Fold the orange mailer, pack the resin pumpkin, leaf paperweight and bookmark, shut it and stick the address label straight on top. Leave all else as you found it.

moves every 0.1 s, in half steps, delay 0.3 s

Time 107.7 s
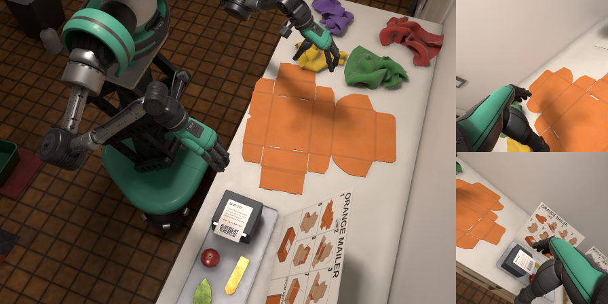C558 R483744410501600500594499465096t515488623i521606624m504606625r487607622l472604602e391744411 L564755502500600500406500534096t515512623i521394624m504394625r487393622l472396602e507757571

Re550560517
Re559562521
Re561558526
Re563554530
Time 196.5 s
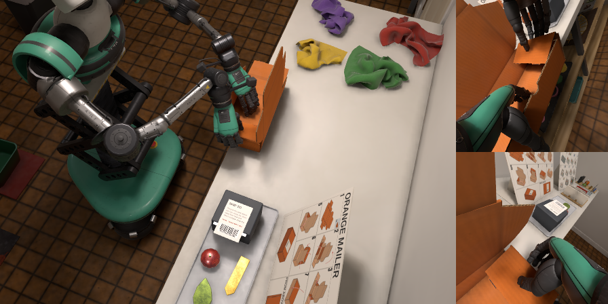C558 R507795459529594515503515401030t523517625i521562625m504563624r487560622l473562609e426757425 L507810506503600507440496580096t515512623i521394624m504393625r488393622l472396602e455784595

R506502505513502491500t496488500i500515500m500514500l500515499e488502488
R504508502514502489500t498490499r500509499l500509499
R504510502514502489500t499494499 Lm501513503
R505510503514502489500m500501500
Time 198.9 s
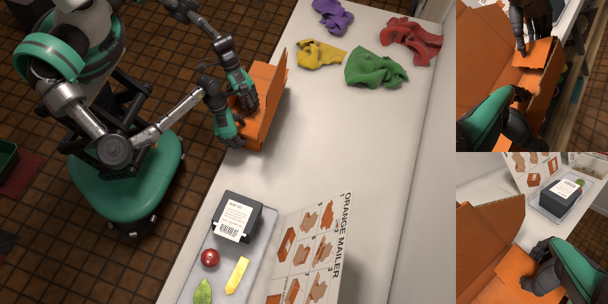C558 R510797464544583534503537407042t519519624i521577625m504575625r487573621l472575609e420763421 L507810506503600507440496580096t515509623i521394624m504394626r488393622l472396602e455784595

R496532514476494524500
R497540512476496524500
R498548510475496526500
R496554509474496528500 Lt500499500
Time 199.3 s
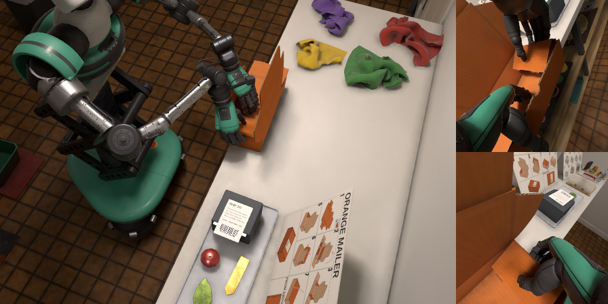C558 R509798466533592522502522403042t525519624i521577625m504574625r487571621l472573609e427760427 L507810506503600507440496580096t515508624i521394624m504393626r488393622l472396602e455784595

R496564505476496528500 Lt500498500
R493580501479498530500t486510500i500494499m500499500e522498539 Lt500499500m502513502
R510508498502500501500t485511500i500493499e500500500 L510506498499500502500
R513506495502500496500t483513500i500492499m500498500 Lm503515502
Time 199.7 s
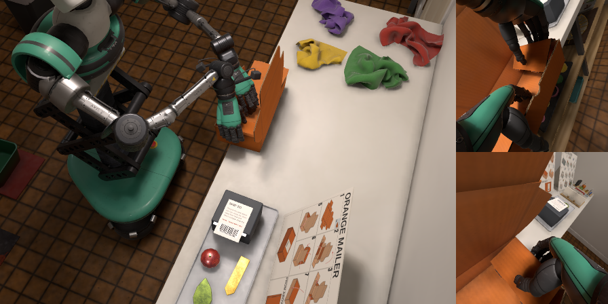C558 R508799467522597510502510401046t531516623i521579626m504575625r487571621l472573609e432758434 L506810506503600507440496580096t516507624i521394624m503392625r488393622l472396602e455784595

R511506496496500498500 L511506496503500504500m502513502
Rt493509499i500494500m500499500 Lt499500500m501505501
R497500505t500503500i500492500m500498500r500498500l500498500 Lm500502501
Rt501503500i499491499m500497500r500497500 Lm500501500
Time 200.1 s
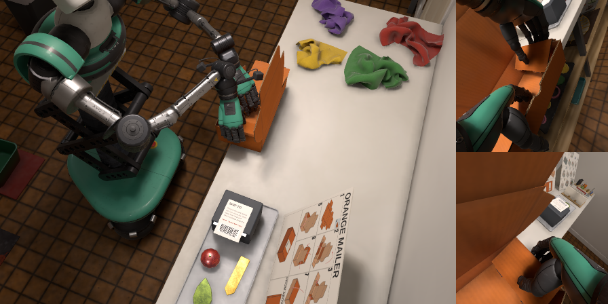C558 R509799467521597512502512401039t520521624i521577625m504574625r487571621l472573609e432757434 L508810506504600505440498580093t516506624i521394624m505402627r488393622l472396602e454784596

Rt502505500i499490499m500497500l500498500 Lm499500500
Rt502507499i499489498m500497500r500498500l500498500 Lm499498500
Rt502509498i500489498m500497499r500498500l500498500 Lt500501500m499496500
Rt501510498i500487498m500496499r500497500l500497500 Lm499495500
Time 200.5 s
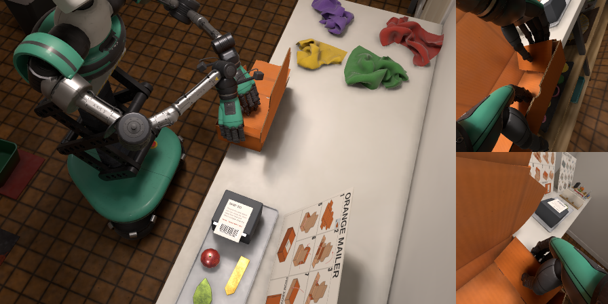C558 R509799467521597510502509400033t518525623i521575625m504571625r487569621l472571609e432757435 L508810506504600507440497580093t516507624i521394624m505403627r488393622l472396602e455784595

Rt501509498i500486497m500496499 Lm499493499
Rt501509498i500486497m500495499r500498500 Lt500499500m500492499
Rt501510497i500488497m500495499r500498500l501498500 Lm500491498
Rt501511497 Lm500493499
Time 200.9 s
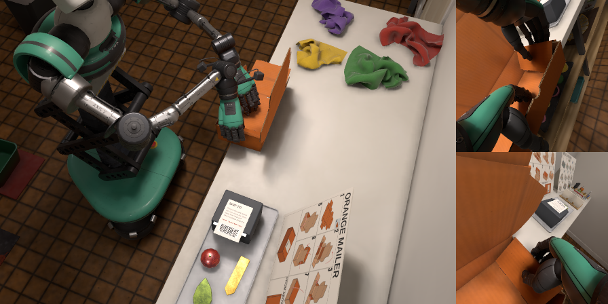C558 R509799467521597509502509400025t520531623i521572625m504568624r487566621l472568610e433757435 L508810506503600507440497580095t516508623i521394624m504401627r488393622l472396602e455784595

Rt501508498i499490498m500498500l500498500 Lm500495499
Rt501504499i499492499m500499500
Rt499501500i500494499m500500501
Rt498499500i500495499m500501500
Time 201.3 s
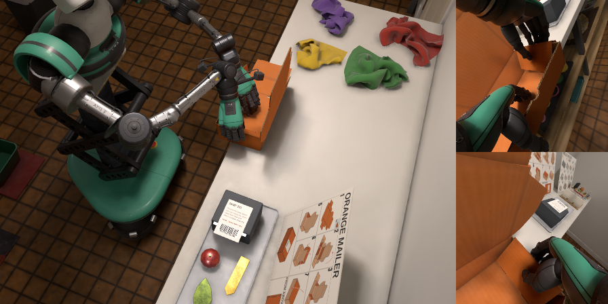C558 R509799467520597509502509400022t520531623i521570625m504565624r488564621l473566609e433757435 L508810506503600507440496580096t516507623i521394624m504393625r488393622l472396602e455784595

Rt497498500i500496499m500501500 Lm500499500
Rt497498500m500501500
Rt497498501i500497500 Lm500500501
Ri500496499
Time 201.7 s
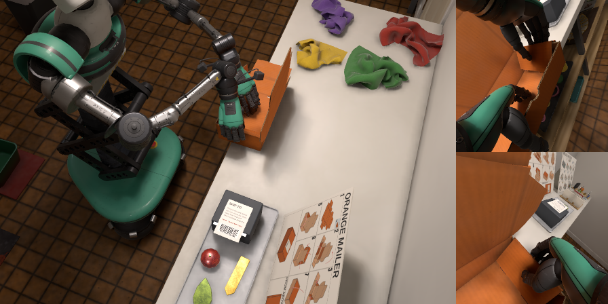C558 R509799467521597509502509400024t520530623i520571625m504566625r488564621l472565610e433757435 L508810506503600507440496580096t515507623i521394624m504392625r488393622l472396602e455784595

Rt498501500i500495499 Lm500501500
Rt499501500i500496499
Rt498500500
Lm501501501
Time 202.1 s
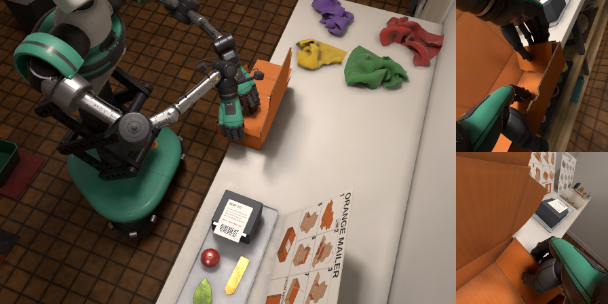C558 R509799467521597509502509400027t518527624i520571625m504567625r488564621l472565610e433757435 L508810506503600507440496580096t515507623i521394624m504392625r488393622l472396602e455784595

Rt498499500i500497500 Lm501502501
hold
hold
Lm500503501
Lt501500500
